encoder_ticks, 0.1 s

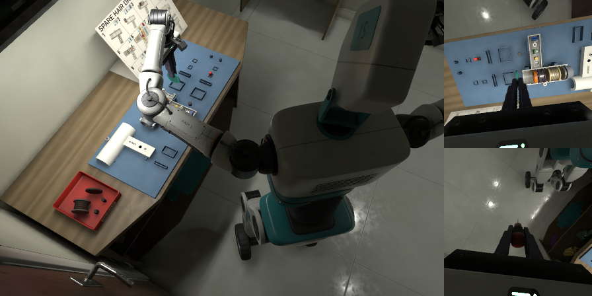R joints 126 76 -92 115 -66 115 -124, 331 -359 290, 0 0 -100, 20 98 1, 29. L joints 95 50 -84 65 -91 99 -113, 555 410 165, 0 -1 -100, -79 61 -1, 5. Torso joints 330. Base. Camera -255 363 1091, 43 -8 -90, -19 -98 0
3487,2907,1001,3358,1298,3360,643,29,3124,2620,1091,2786,1011,3179,761,5,330,0,0,2048

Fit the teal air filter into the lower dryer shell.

3487,2906,1001,3356,1297,3360,642,0,3095,2672,1088,2789,1001,3152,711,0,330,0,0,2048
